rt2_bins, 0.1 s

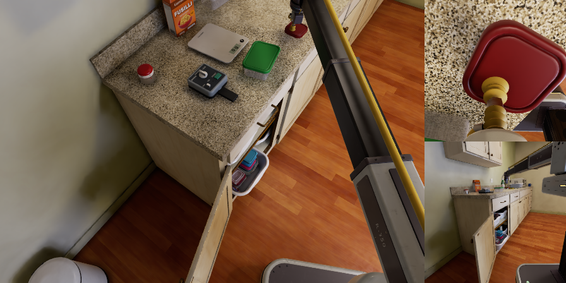R 298 -1014 830, 5 3 -100, -98 -20 -5, 0. Camera 408 -19 1612, 14 -48 -87, -98 -17 -7

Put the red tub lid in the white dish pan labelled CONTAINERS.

0 117 140 129 134 118 121 255
